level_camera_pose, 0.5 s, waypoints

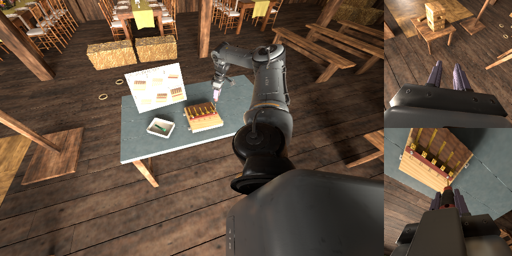R 167 601 732, 0 100 0, 46 0 89, 31. L -341 553 -734, -71 61 35, 45 0 89, 30. Head -81 53. Camera 820, 0 80 60, 100 0 0
R542650433500600500546500589031 L415638067429561535545500589030 E500500

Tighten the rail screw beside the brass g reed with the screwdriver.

R542650432500600500441500580000
